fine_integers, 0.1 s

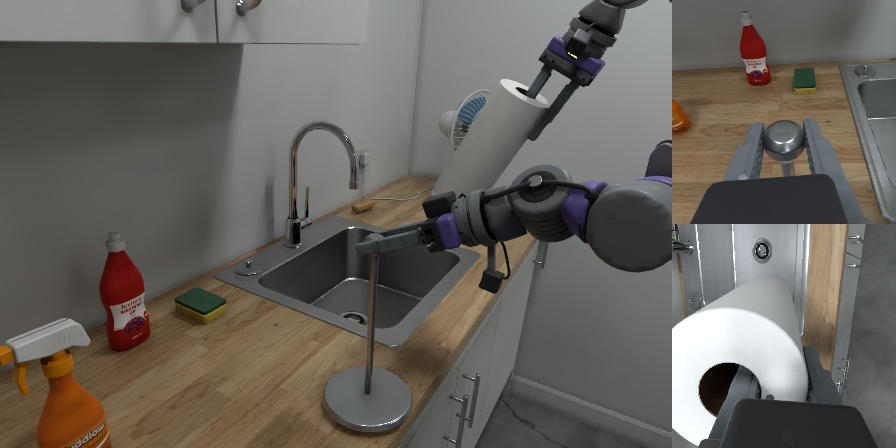R 435 -211 423, 44 -3 -90, -90 7 -44, 29. L 555 81 281, 90 6 -43, 7 -100 0, 31. Camera 264 631 553, 50 -78 -37, -84 -55 3
43460,-21099,42253,-19002,20468,-4759,2909,55528,8102,28079,-26181,-887,-16622,3117

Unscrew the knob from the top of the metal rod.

43376,-21104,42326,-18980,20445,-4796,2604,55400,8047,27497,-26158,-875,-16656,0
